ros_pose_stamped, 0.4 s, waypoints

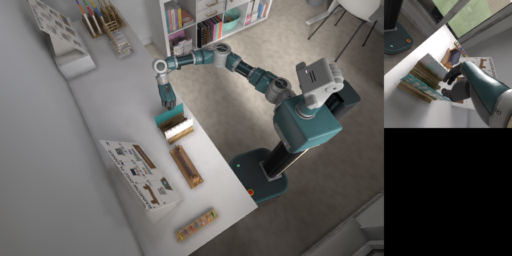R 551 -377 954, 22 5 -98, -22 98 0, 15, tips 15 32 125, 24 61 126, 6 62 125, -10 40 66, -22 39 60. Base. Camera 633 310 1990, -13 -44 -89, -95 32 -1
pose: {position: {x: 0.5509, y: -0.3768, z: 0.9543}, orientation: {x: -0.109, y: 0.988, z: 0.013, w: 0.110}}
gripper: {position: 0.0150}
thumb: {thumb_x: 0.0150, thumb_y: 0.0317, thumb_z: 0.1248}
index: {index_x: 0.0240, index_y: 0.0614, index_z: 0.1256}
middle: {middle_x: 0.0064, middle_y: 0.0621, middle_z: 0.1253}
ring: {ring_x: -0.0098, ring_y: 0.0400, ring_z: 0.0662}
little: {little_x: -0.0216, little_y: 0.0390, little_z: 0.0599}
base: {forward: 0.0000, left: 0.0000, turn_left: 0.000}

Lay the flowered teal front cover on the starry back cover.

pose: {position: {x: 0.5563, y: -0.3843, z: 0.8932}, orientation: {x: -0.122, y: 0.987, z: 0.009, w: 0.104}}
gripper: {position: 0.0147}
thumb: {thumb_x: 0.0151, thumb_y: 0.0325, thumb_z: 0.1248}
index: {index_x: 0.0240, index_y: 0.0615, index_z: 0.1256}
middle: {middle_x: 0.0064, middle_y: 0.0622, middle_z: 0.1252}
ring: {ring_x: -0.0098, ring_y: 0.0406, ring_z: 0.0655}
little: {little_x: -0.0212, little_y: 0.0393, little_z: 0.0591}
base: {forward: -0.0001, left: -0.0001, turn_left: 0.000}
